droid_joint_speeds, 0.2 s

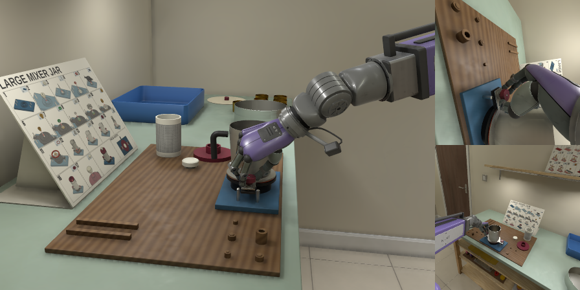R joints -15 75 35 -31 -36 -1, 667 92 78, 20 -47 -86, 91 41 -1, 21, tips 14 30 121, 24 66 123, 6 65 122, -8 29 70, -16 30 60. Torso joints 694. Base. Camera 707 933 406, 3 -95 -30, -100 -4 2

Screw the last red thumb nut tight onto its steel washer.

[-0.37, 0.10, 0.203, -1.02, -1.58, 2.33, 0.94, 0.002, 0.004, -0.005, 0.000, 0.000, 0.000, 0.000, 0.000, 0.000, 0.001, -0.003, -0.010, -0.003, -0.002, -0.008, 0.000, 0.000, 0.000, 0.00]
